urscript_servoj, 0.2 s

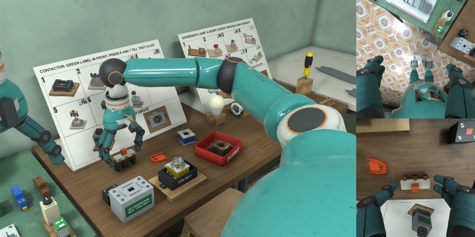R joints 97 73 -57 93 90 -96 -26, 558 -286 47, 0 0 -100, 36 93 0, 76, tips 0 -47 146, 12 46 147, -12 46 147. L joints 131 57 -54 101 -64 115 -7, 428 99 276, 0 0 -100, 0 -100 0, 126, tips 0 75 145, 12 -74 147, -12 -74 147. Torso joints 355. Base. Camera 78 290 557, 41 -77 -48, -89 -47 -1
servoj([1.6920, 1.2736, -0.9940, 1.6285, 1.5732, -1.6719, -0.4521]) # right
rq_move(102) # right
set_thumb([0.000, -0.047, 0.146]) # right
set_index([0.012, 0.046, 0.147]) # right
set_middle([-0.012, 0.046, 0.147]) # right
servoj([2.2826, 0.9954, -0.9370, 1.7699, -1.1201, 2.0093, -0.1200]) # left
rq_move(0) # left
set_thumb([0.000, 0.075, 0.145]) # left
set_index([0.012, -0.074, 0.147]) # left
set_middle([-0.012, -0.074, 0.147]) # left
set_torso([0.355])
set_base([0.000, 0.000, 0.0000])

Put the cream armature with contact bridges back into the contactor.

servoj([1.6877, 1.2732, -0.9942, 1.6292, 1.5709, -1.6674, -0.4551]) # right
rq_move(101) # right
set_base([0.000, 0.000, 0.0001])
